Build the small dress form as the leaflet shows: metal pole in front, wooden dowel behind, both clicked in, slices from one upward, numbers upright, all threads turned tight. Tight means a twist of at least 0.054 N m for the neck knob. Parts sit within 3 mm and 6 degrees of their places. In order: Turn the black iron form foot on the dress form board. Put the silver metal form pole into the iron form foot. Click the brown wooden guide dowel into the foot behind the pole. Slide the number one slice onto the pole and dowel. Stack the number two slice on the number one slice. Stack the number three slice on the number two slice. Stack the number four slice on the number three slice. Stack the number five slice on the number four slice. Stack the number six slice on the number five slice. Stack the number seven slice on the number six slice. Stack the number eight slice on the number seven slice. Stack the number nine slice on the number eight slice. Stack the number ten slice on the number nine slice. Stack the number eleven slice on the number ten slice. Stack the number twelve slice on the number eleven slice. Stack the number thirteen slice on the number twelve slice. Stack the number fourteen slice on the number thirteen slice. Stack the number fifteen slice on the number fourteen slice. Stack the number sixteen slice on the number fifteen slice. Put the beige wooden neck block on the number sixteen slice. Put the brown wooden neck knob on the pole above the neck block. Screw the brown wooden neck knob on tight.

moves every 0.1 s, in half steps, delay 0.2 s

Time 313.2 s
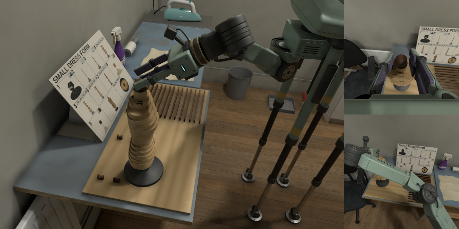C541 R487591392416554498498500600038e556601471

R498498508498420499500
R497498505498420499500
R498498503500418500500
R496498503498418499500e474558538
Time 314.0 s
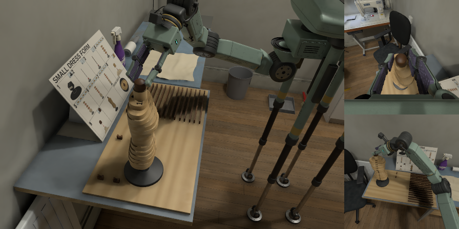C541 R486591395470555422407500537038e541618498

R497500498499452502500
R498500499499464502489
R500500500
R500500500500496500500
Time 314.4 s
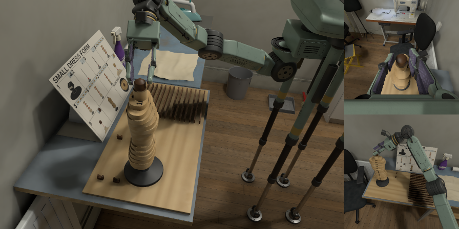C541 R485591395502555416400501498037e546610486

hold
R500502500502506501500
R500500500502518501500
R500502500500534500497
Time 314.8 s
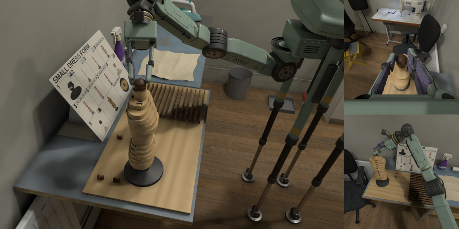C541 R485590395502555416400500498029e546610485

R502502501500550500500e473546561
R504502500500562500500
R503502499500566500500
R504504497498568499500
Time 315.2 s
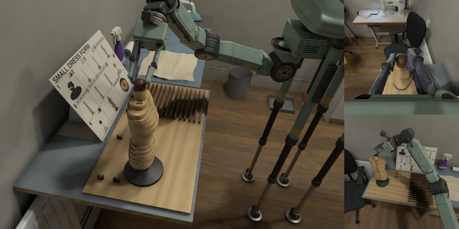C541 R486590395473555421405500533029e541618498

R504504497499568497500
R502504497502570497500e519454470
R500506496501568498500
R500506496501570498500e531458428
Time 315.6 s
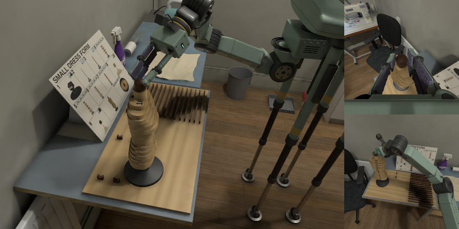C541 R487590394437555445434500575029e543611498

R497506496501570498500e535474400
R497506496501572498500
R496506495501570498500
R496506495501566498500
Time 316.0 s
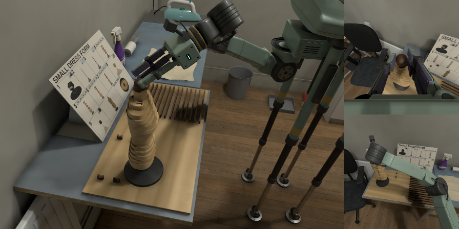C541 R488590393418555484481501598029e551603479

R497506498501556498500
R497506501500540500500
R499504502500522500500
hold
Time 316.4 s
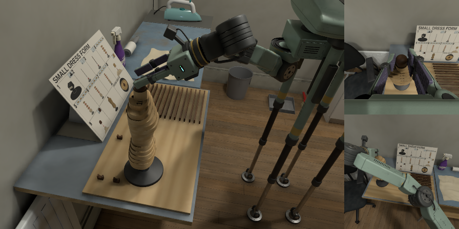C541 R487591392418555518522501598030e568600455

hold
hold
R499504502501500498510
R499504502501500498509
hold
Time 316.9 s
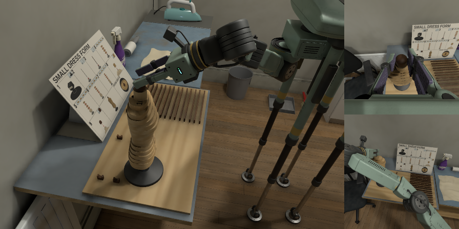C541 R487591392419554520525501597029e571600452

hold
R500500500500492500500
R500500500500476500500
R499500506500460500500
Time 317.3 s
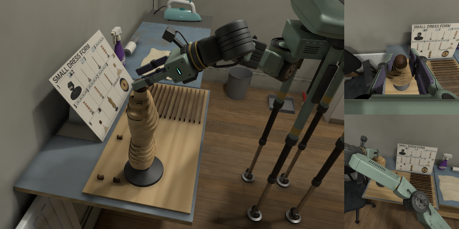C541 R487591392419555520524500597038e568600454

R499500506501444498500
R499500506499430497500
R499500506499424497500
R499498506498420499500
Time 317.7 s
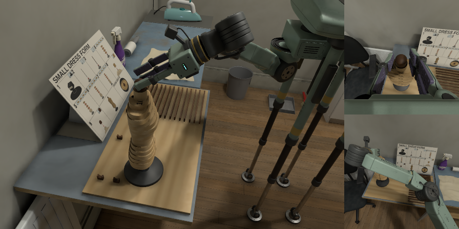C541 R487591393417555492490500599038e552602479

R497498505498420499500
R497498505498420499500
R495498504500420500500
R495498504500420500500
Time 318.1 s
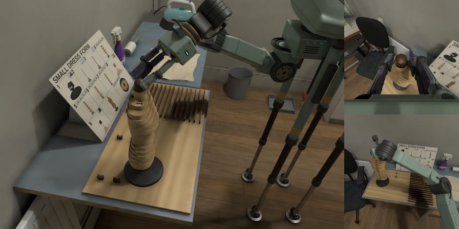C541 R487591394436555447436500577038e543612499

R495498502498422499500e494532474
R493498501498426499500
R496502500500440500500
R498498499499454502500
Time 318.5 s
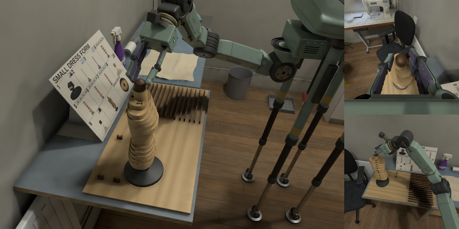C541 R486590395477555420404501528038e542617494

R500498500499468502500
R500500500499486502500
R497500501500496500500
R497502501
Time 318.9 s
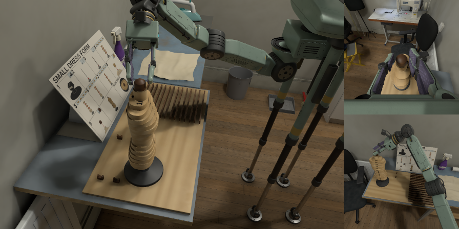C541 R486590395503554416400500496038e547609484

hold
hold
R499500502500500500489
hold
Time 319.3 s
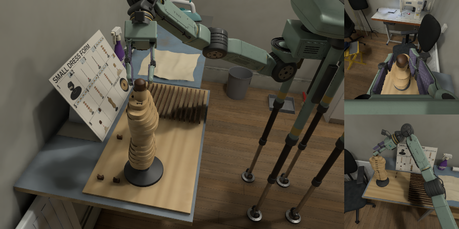C541 R485591395503555416400501496038e547609484

hold
hold
R500500500500500500497
hold
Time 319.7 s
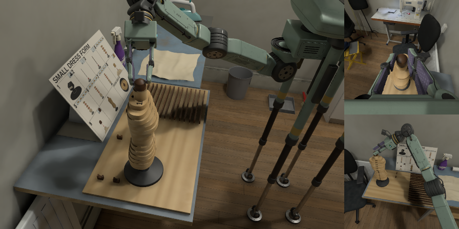C541 R485591395503555416400501496029e547609484

R498500499500506500500
R500500500502520501500
R500500500502536501500
R503500499500554500500
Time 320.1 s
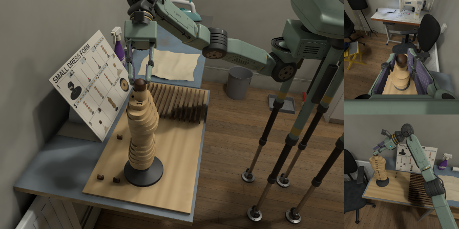C541 R485590395500555416400501500029e545612487

R504502497498564499500
R505502496497568501500e494504544
R503504495499568502500
R501504494500570500500
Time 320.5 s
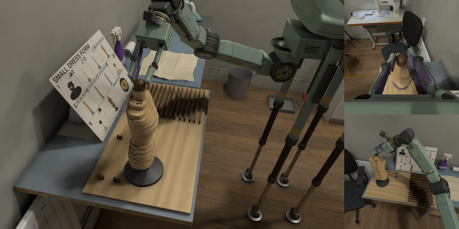C541 R486590395466555424408500540028e541617500

R499506493501572498500
R498506495500572500500e526454446
R497504494500572500500e528472417
R496504495500570500500
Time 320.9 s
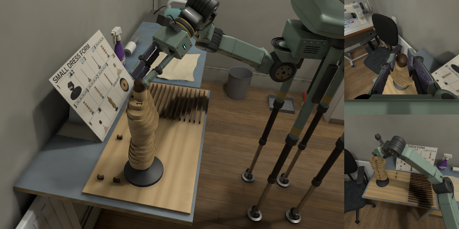C541 R488590394433555451441500581028e545607495

R496506495500572500500e548474389
R496506495500572500500
R496506495500566500500
R495506497502552501500
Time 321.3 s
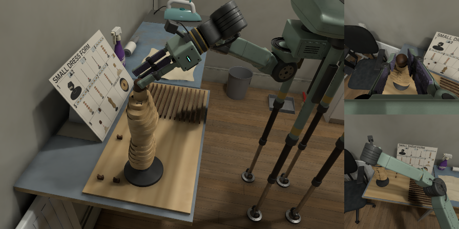C541 R488590392417555491489501599029e556602471

R497504501502538501500
R498504503500522500500
hold
hold
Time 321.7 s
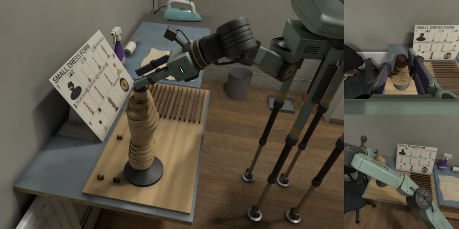C541 R488591392419555520524500597029e571600452

R496502503500502500515
hold
hold
hold
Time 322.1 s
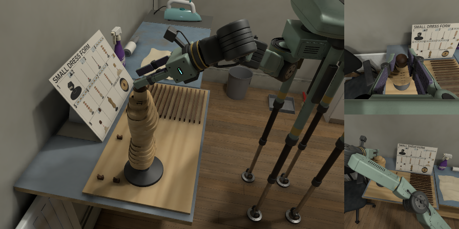C541 R487591392419555521525501597033e571600451

R502500501500498500516
R510498499
R522494494500500500540
R534492492501496503540
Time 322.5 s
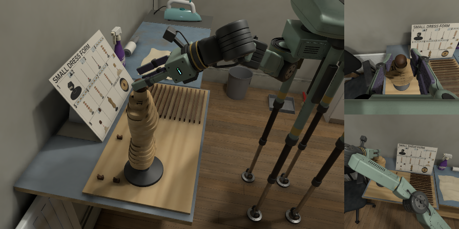C541 R488591392419554521525501597051e570600453

R545492493501488507533
R541496504500482512500
R534500510501474514500
R528504511501470514500
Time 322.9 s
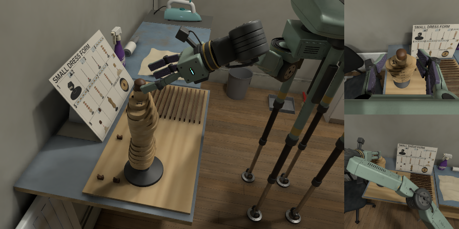C541 R497589391414549514517501599089e562600462

R529504514500470516500
R528504511500472516500e465502579
R526504510501472514500
R521504507500478512500
